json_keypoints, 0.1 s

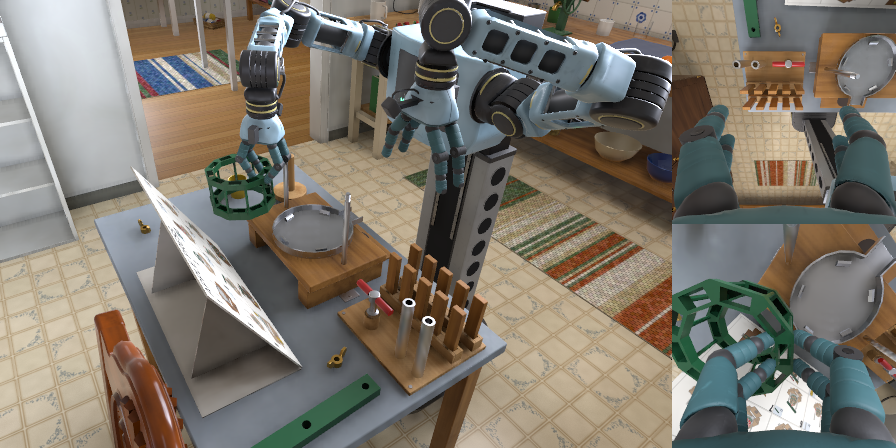R 527 -23 219, 1 -1 -100, -64 77 -2, 14, tips 17 -15 130, 19 15 130, -19 15 130, -19 -16 131. L 400 302 362, 0 0 -100, 0 -100 0, 112, tips 19 66 131, 19 -66 131, -19 -66 131, -19 66 131. Base. Camera 908 786 734, -47 -66 -59, -83 56 4
{"right": {"points": [525.1, -21.5, 339.4, 537.4, -36.3, 219.7, 515.7, -10.3, 219.1], "thumb": [17.3, -15.1, 129.8], "index": [18.6, 15.0, 130.0], "middle": [-18.6, 15.2, 130.1], "ring": [-18.6, -15.8, 130.6]}, "left": {"points": [400.5, 302.1, 481.6, 400.1, 236.2, 361.7, 400.2, 367.9, 361.6], "thumb": [18.6, 66.1, 131.0], "index": [18.6, -66.1, 131.0], "middle": [-18.6, -66.1, 131.0], "ring": [-18.6, 66.1, 131.0]}, "base": [0.0, 0.0, 0.000]}

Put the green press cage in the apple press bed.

{"right": {"points": [471.0, 44.3, 326.6, 481.5, 35.2, 206.9, 466.8, 48.7, 206.3], "thumb": [18.4, 7.7, 117.8], "index": [18.6, -19.1, 108.1], "middle": [-18.6, -18.8, 109.1], "ring": [-18.6, 20.2, 107.6]}, "left": {"points": [399.9, 301.9, 481.9, 399.7, 235.9, 361.9, 399.8, 367.6, 361.8]}, "base": [-0.2, 0.2, 0.000]}
